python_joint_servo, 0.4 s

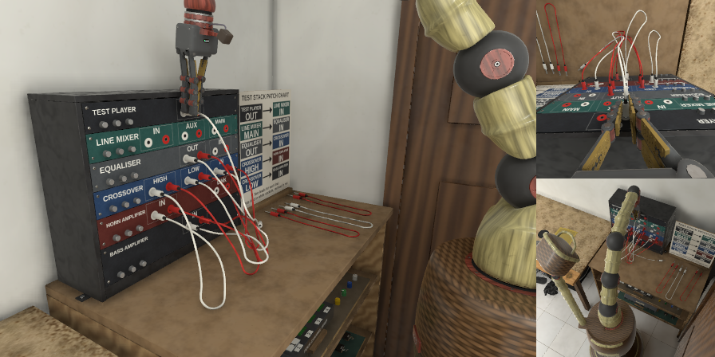R joints 8 28 3 63 -3 77 13, 736 -115 396, 15 -7 -99, 35 94 -2, 12. Torso joints 138. Base. Camera 397 724 461, 18 -95 -27, -98 -18 0
arm.servo_j([0.144, 0.484, 0.058, 1.092, -0.051, 1.349, 0.221])
arm.gripper.move(0.012)
torso.move(0.138)
base.move(0.000, 0.000, 0.000)

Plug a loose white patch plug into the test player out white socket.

arm.servo_j([0.147, 0.517, 0.050, 1.053, -0.051, 1.342, 0.220])
arm.gripper.move(0.000)
